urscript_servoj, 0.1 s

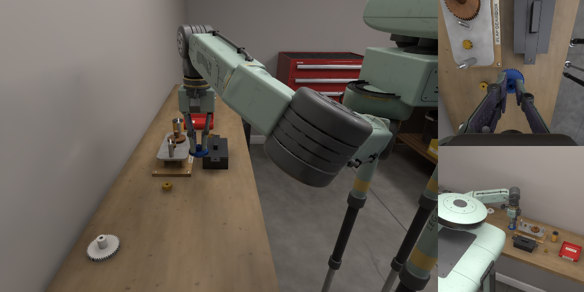R joints -54 106 70 116 -113 -100 23, 622 -54 111, 0 0 -100, -100 0 0, 14. Torso joints 610. Base. Camera 570 534 406, 0 -89 -46, -100 0 1
servoj([-0.9393, 1.8446, 1.2174, 2.0259, -1.9741, -1.7504, 0.3974])
rq_move(226)
set_torso([0.610])
set_base([0.000, 0.000, 0.0000])

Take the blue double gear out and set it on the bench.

servoj([-1.0364, 1.7895, 1.2426, 2.1396, -1.9364, -1.7203, 0.4034])
rq_move(237)
set_base([0.000, 0.000, 0.0001])
